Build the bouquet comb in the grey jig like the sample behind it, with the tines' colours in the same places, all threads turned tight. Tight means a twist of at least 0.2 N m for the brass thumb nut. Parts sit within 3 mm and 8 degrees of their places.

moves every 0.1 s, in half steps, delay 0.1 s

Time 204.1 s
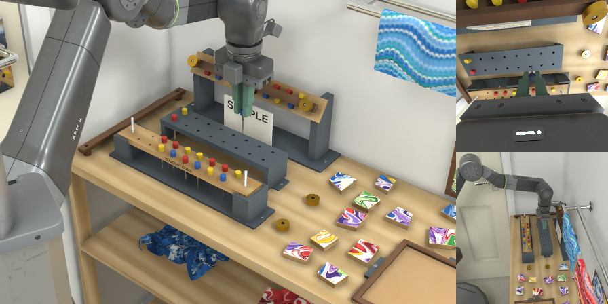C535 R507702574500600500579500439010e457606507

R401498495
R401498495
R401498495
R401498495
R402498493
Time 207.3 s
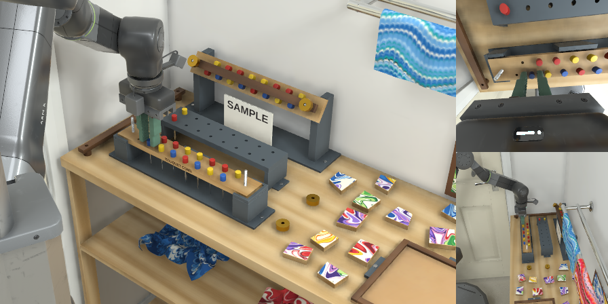C535 R462718573500600500579500439019e433599508

R525488552
R536494575
R542496588
R542498593
R539502583
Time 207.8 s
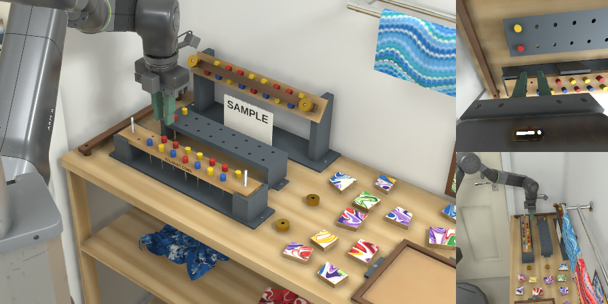C535 R469715589500600500579500439019e437608516

R532506568
R523510547
R512516526
R505520508
R502524501
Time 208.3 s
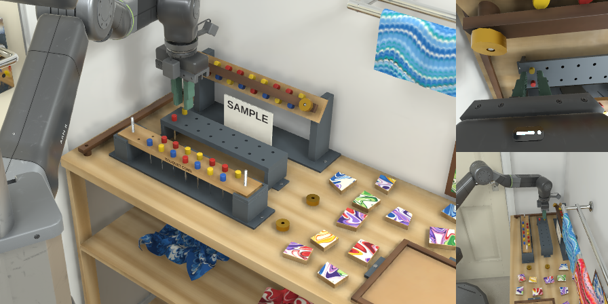C535 R477717605500600500579500439019e442624526

R498520499
R499510497
R499500497
hold
hold
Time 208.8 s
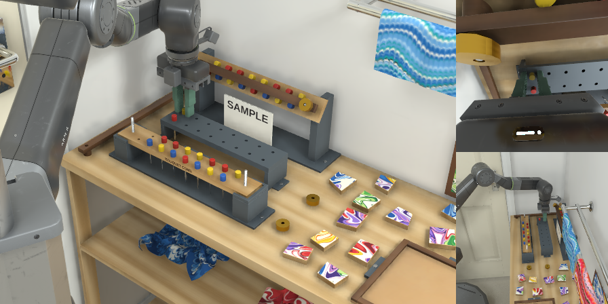C535 R477722606500600500579500439019e442626527

R499498497500500500480
hold
hold
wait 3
R499484497
R499462497
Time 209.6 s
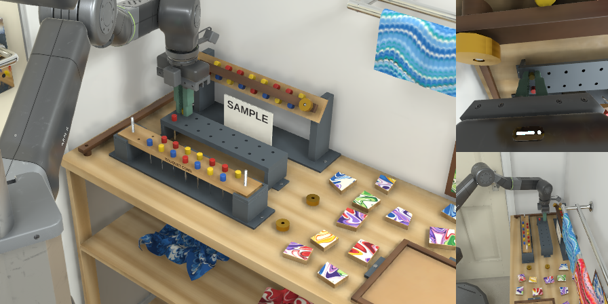C535 R477722605500600500579500439010e442626527

R498438499
R499422497
R498426495
R497448490
R489468479
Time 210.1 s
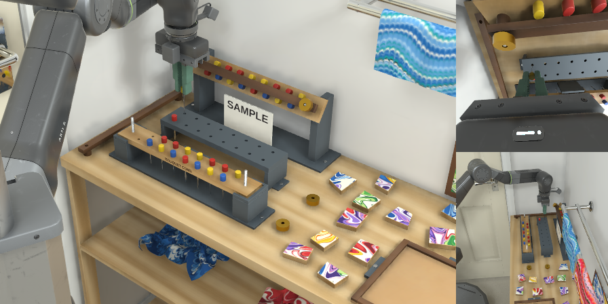C535 R477706605500600500579500439010e441620524

R475482459
R465488440
R460494430
R457498426
R457498426
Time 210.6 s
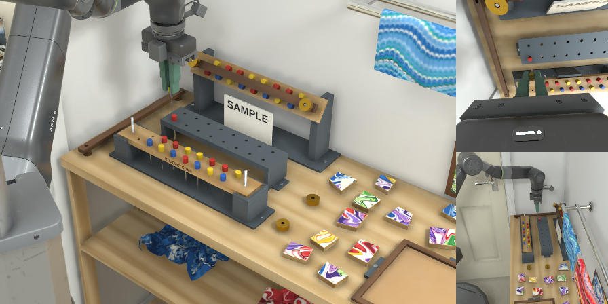C535 R470702594500600501579500439010e437607515

R464500437
R476502457
R488504476
hold
hold
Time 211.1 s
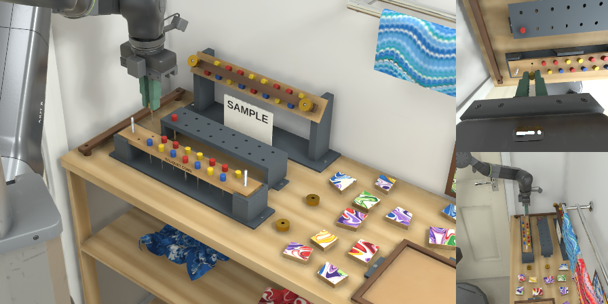C535 R462703580500600500579500439010e433597506

hold
R499512497
R499526497
R499536497
R499540497
R499546497
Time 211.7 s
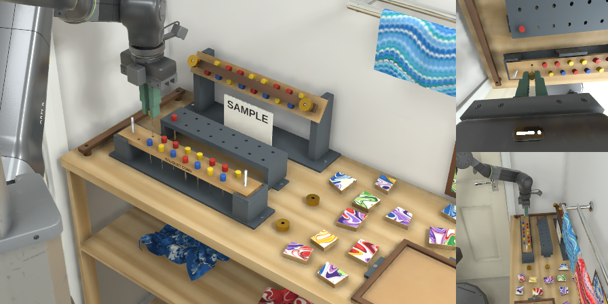C535 R462708580500600500579500439010e433599508

R501548498
R501542498
R499530497
R499514497
hold
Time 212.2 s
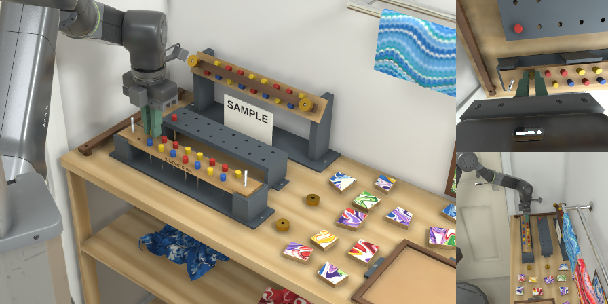C535 R462719580500600500579500439010e434604512

hold
hold
R499498497500500500510
R499498497500500500509
hold
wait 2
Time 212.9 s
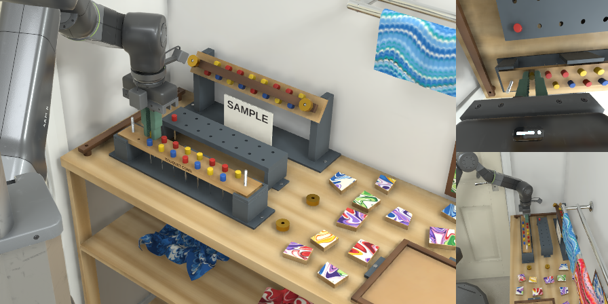C535 R462720580500600500579500439019e434604513

hold
R500490500
R500474500
R504468506
R511476521
R523486543
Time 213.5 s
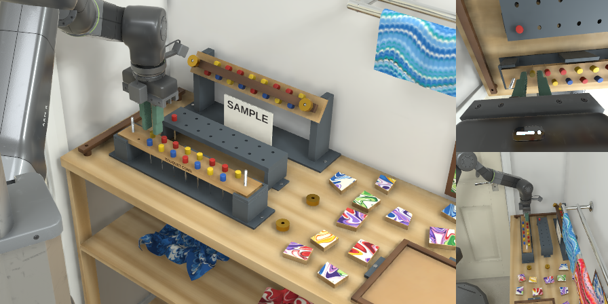C535 R463716581500600500579500439019e434603511

R533494561
R536500565
R528506555
R520510537
R512516519
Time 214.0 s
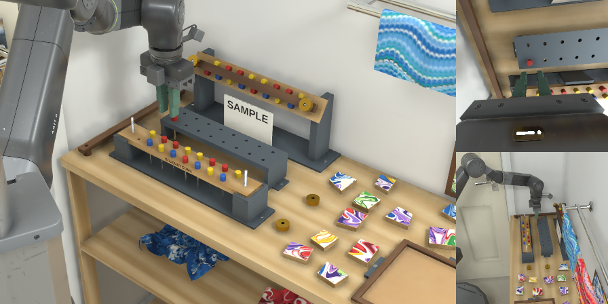C535 R470715596500600500579500439019e438614520

R505520508
R499526502
R498522499
hold
hold
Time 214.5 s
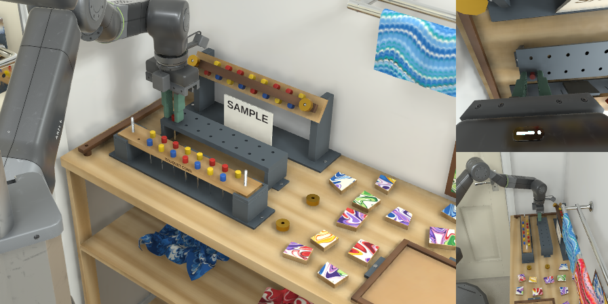C535 R472721599500600500579500439019e439619524

hold
R499498497500500500480
hold
hold
hold
hold
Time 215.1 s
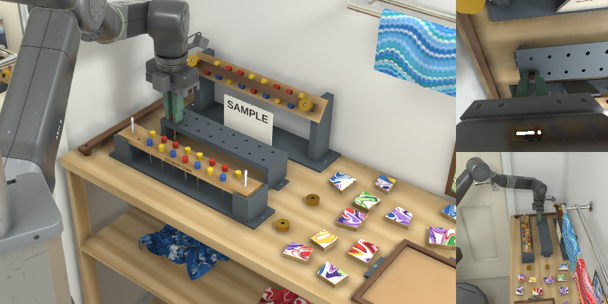C535 R472722599500600500579500439010e439619524

hold
R501486498
R499464497
R500438496
R499420497
R498426495
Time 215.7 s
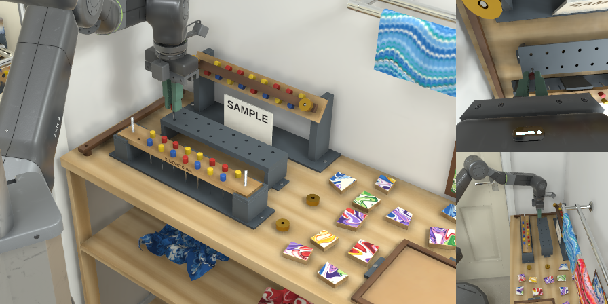C535 R472713599500600500579500439010e439616522

R493448489
R480470473
R461482449
R444488428
R433492415
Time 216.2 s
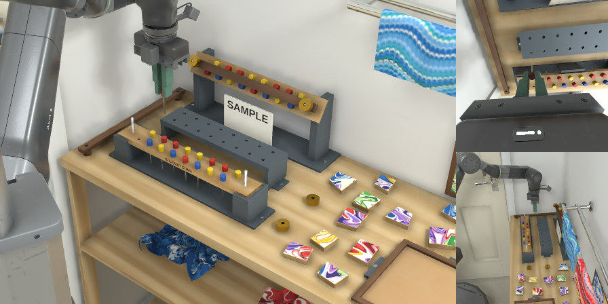C535 R466702591500600500579500439010e436606514

R443498425
R461502449
R480504473
R492502488500500500500
hold
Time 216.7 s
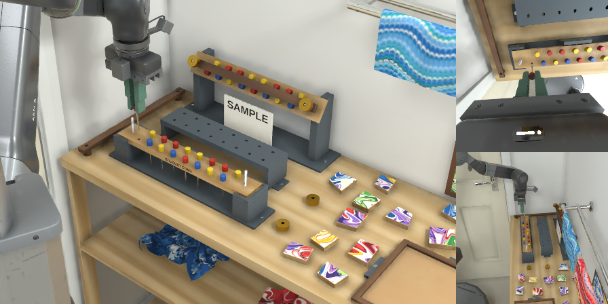C535 R455703577500600500579500439010e429595503

hold
hold
R499512497
R499526497
R499538497
R500540500
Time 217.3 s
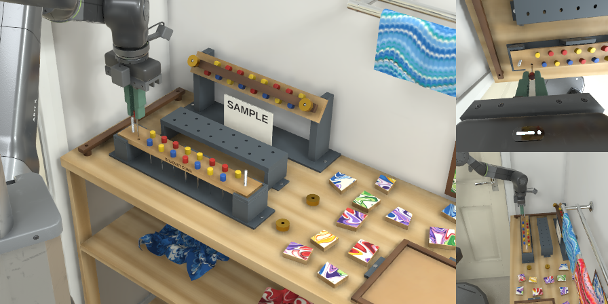C535 R455707577500600500579500439010e429596504

R501546498
R499548497
R499540497
R499530497
R499516497
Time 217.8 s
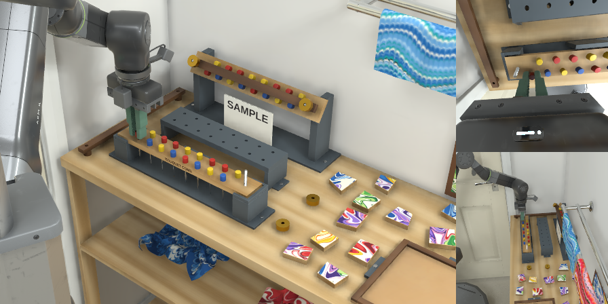C535 R455719577500600500579500439010e430601510

hold
hold
R499498497500500500510
R499498497500500500509
hold
hold
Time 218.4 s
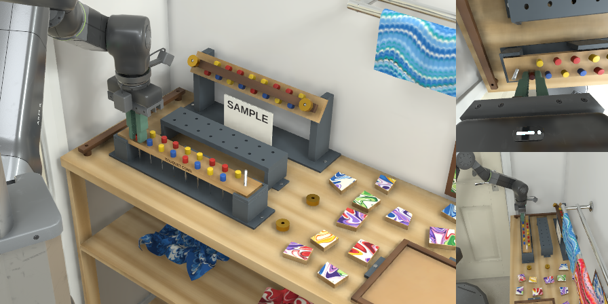C535 R455720577500600500579500439020e430602511

R501490498
R501474498
R490454503502500501500
R472438511505500504500
R447448523507500509506
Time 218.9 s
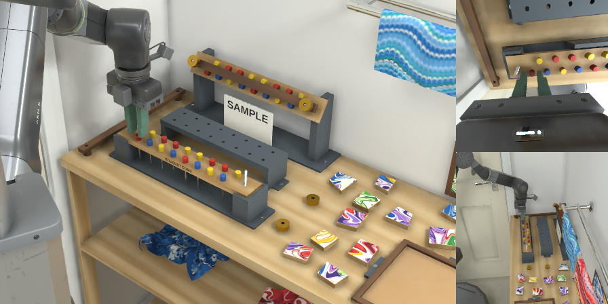C535 R454715578500600501579500439019e429599509

R423478533511500515500
R410512541514500520500
R412534540515498523500
R431556532516498521500
R452576520515500516500
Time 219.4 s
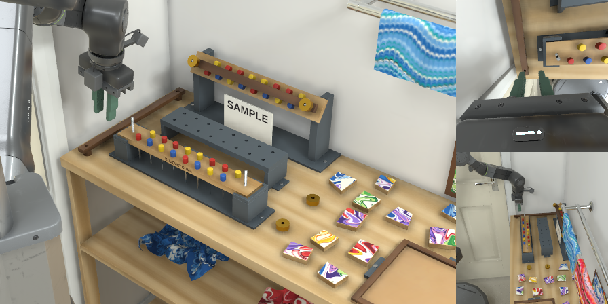C535 R435712587486598511578518440025e424599509

R472574511510500512500
R489556502
R499530497
hold
R501500498
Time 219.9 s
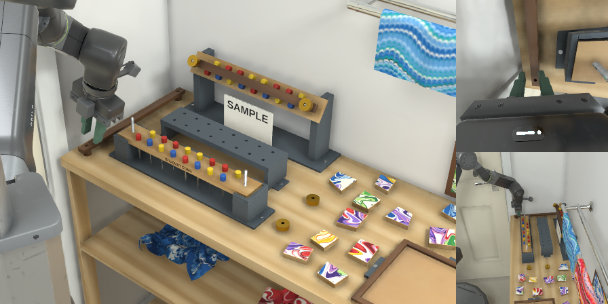C535 R428728591477596518576529442025e424606516

hold
hold
R501508498
R500518500
R498522499
R499520497
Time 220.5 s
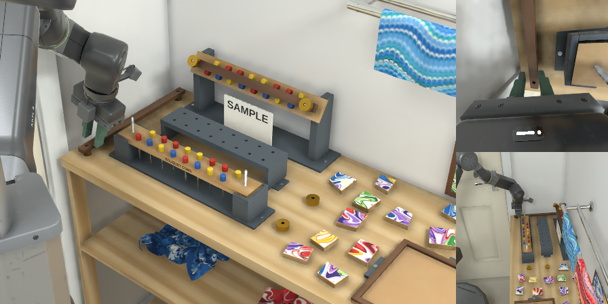C535 R428731591477596518576529442025e424608517

R500514496
hold
hold
R498496499500500500474
hold
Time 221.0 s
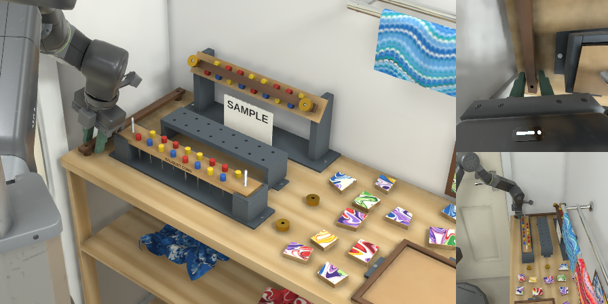C535 R428734591477596518576529442025e424610519

R501498498
hold
hold
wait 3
R499480497
R499458497
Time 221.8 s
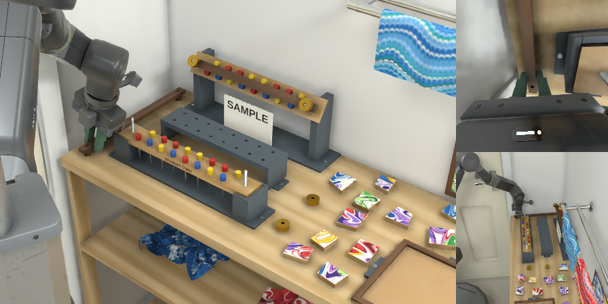C535 R428734591477596518576529442018e424610519

R499430497
R497408497
R492398488
R485400477
R479406464498504499500
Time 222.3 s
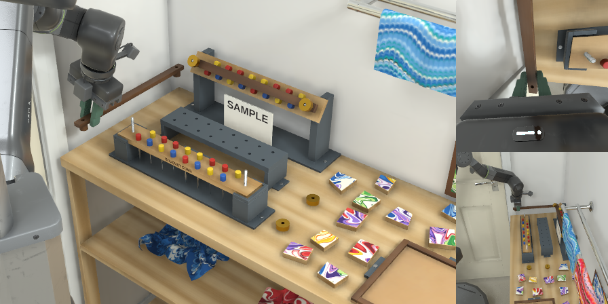C535 R428715590477596518576529442018e423599509

R478408456496512499500
R482414451491528501500
R485418448487542501500
R492430446485548501500
R498440444484550498500
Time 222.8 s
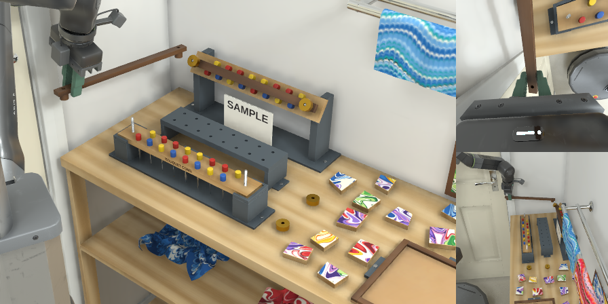C535 R423691578480597516563525426018e420585491

R507454443484552498500
R515470444485552499500
R527498450488552498500
R535524458488552498500
R536544473488552498500
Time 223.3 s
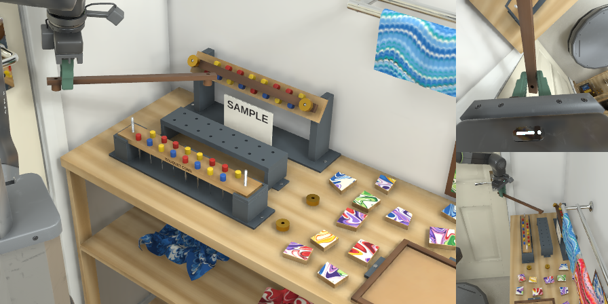C535 R426681564487599510520513403018e419579478

R533554485489554496500
R532562495489554494500
R530566500489552494500
R528570506492552493500
R529576509492552493500
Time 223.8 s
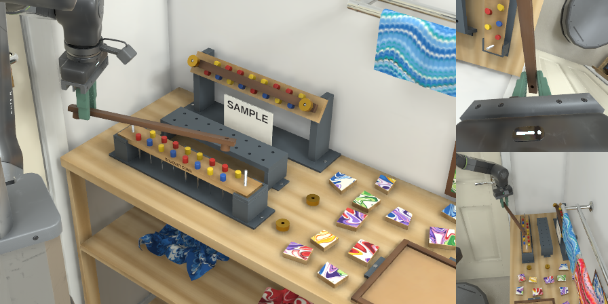C535 R435697560494600504471502404018e421583486

R529584513494544493500
R529592519498534495500
R528594523500520496500
R525588524
R516568514
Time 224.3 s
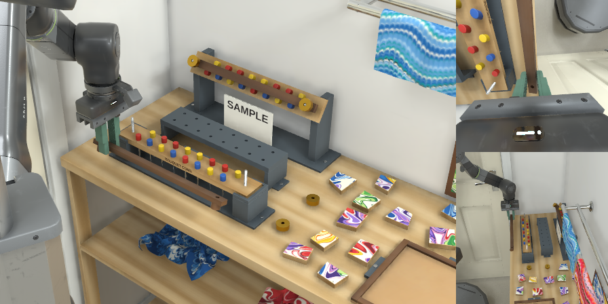C535 R443721565500600500439500421018e424595504

R505546504
R499526497
R499514497500500500513
hold
hold
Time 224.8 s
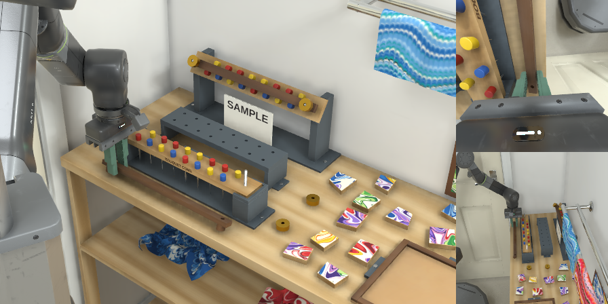C535 R445733567500600500439500421018e425602512

hold
hold
hold
R496498492
R494500487500500500468
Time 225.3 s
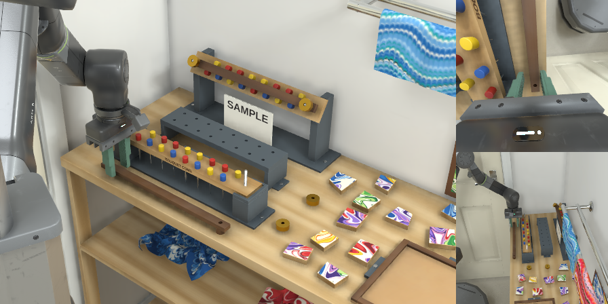C535 R445733567500600500439500421031e425603512

hold
R498498495
hold
hold
hold
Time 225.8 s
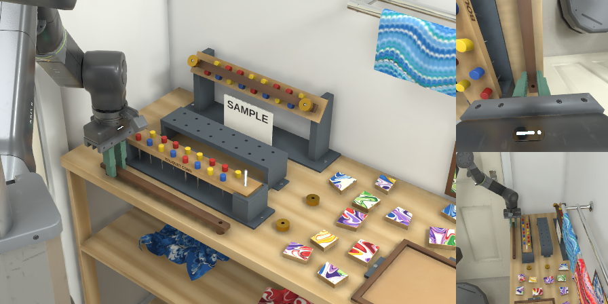C535 R444733566500600500439500421017e425602512

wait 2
R501480498
R501458498
R502428501
R504406506
R513398518
